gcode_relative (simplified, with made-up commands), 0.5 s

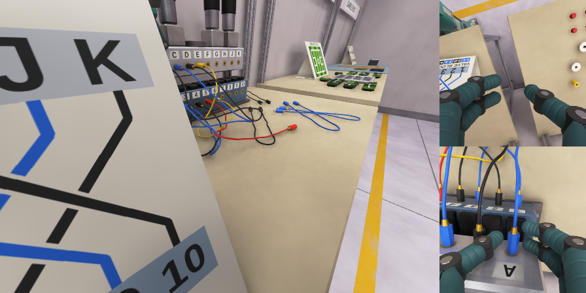R 590 -256 174, 4 -9 -100, -14 99 -9, 21, tips 0 -20 146, 12 19 146, -12 19 147. L 264 454 362, -1 1 -100, 30 95 1, 27, tips 0 22 146, 12 -21 147, -12 -21 147. Base. Head -46 32. Camera 171 -65 207, 59 -61 -52, -72 -70 0

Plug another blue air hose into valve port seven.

T1 G91 G1 X-40.0 Y-0.8 Z32.7 A0.3 B0.2 C1.5 S21.4
T2 G91 G1 X0.0 Y0.0 Z0.0 A0.0 B0.0 C0.0 S26.6
